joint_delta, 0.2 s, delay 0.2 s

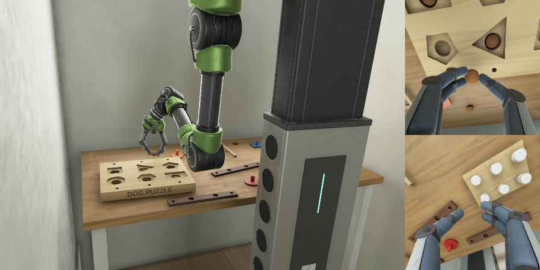R joints 9 -12 131 41 -105 119, 381 -196 103, 0 0 -100, -36 -93 0, 30, tips 0 -24 145, 12 23 147, -12 23 147. L joints 7 -2 118 -37 -98 -122, 443 330 81, 0 -1 -100, 23 97 -1, 19, tips 0 19 145, 12 -17 146, -12 -17 147. Torso joints 622. Base. Camera -799 534 563, 90 -30 -31, -30 -95 4

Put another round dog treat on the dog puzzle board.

R500500500499500500501t500500500i500501500m500499500 L682504489537563424485t500492497i500506498m500507497 B500500500
